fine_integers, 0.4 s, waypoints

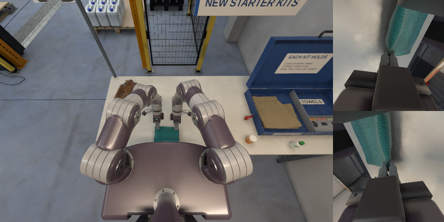R 354 -73 839, -51 0 -86, 86 0 -51, 9. L 361 65 838, -49 0 -87, -87 1 49, 6. Base. Head 0 62. Camera 8 0 1761, 47 0 -88, 0 -100 0
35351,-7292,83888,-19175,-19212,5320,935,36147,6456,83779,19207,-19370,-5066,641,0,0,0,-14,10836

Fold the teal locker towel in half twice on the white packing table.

35576,-7299,83950,-19222,-19259,5254,596,36449,6448,83890,19211,-19367,-5076,432,8,-3,0,-21,10837
